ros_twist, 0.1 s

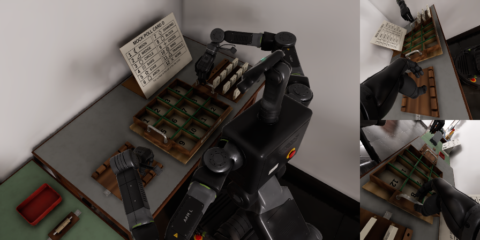R 489 -202 129, 0 0 -100, -20 98 0, 18, tips 15 30 125, 24 64 126, 7 63 125, -10 40 66, -21 39 59. L 256 347 165, 0 0 -100, -54 84 0, 30, tips 15 -25 124, 24 -70 125, 7 -69 125, -10 -41 66, -22 -39 60. Base. Camera -261 634 1150, 48 -42 -77, -66 -75 1

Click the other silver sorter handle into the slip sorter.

right_twist: {linear: {x: 0.002, y: 0.005, z: -0.004}, angular: {x: 0.00, y: 0.00, z: 0.00}}
right_gripper: {position: 0.007}
right_thumb: {thumb_x: 0.000, thumb_y: 0.030, thumb_z: 0.000}
right_index: {index_x: 0.000, index_y: -0.035, index_z: 0.000}
right_middle: {middle_x: 0.000, middle_y: -0.025, middle_z: 0.000}
right_ring: {ring_x: 0.000, ring_y: 0.000, ring_z: 0.000}
right_little: {little_x: 0.000, little_y: 0.000, little_z: 0.000}
left_twist: {linear: {x: 0.000, y: 0.000, z: 0.000}, angular: {x: 0.00, y: 0.00, z: 0.00}}
left_gripper: {position: 0.030}
left_thumb: {thumb_x: 0.000, thumb_y: 0.000, thumb_z: 0.000}
left_index: {index_x: 0.000, index_y: 0.000, index_z: 0.000}
left_middle: {middle_x: 0.000, middle_y: 0.000, middle_z: 0.000}
left_ring: {ring_x: 0.000, ring_y: 0.000, ring_z: 0.000}
left_little: {little_x: 0.000, little_y: 0.000, little_z: 0.000}
cmd_vel: {linear: {x: 0.000, y: 0.000}, angular: {z: 0.00}}
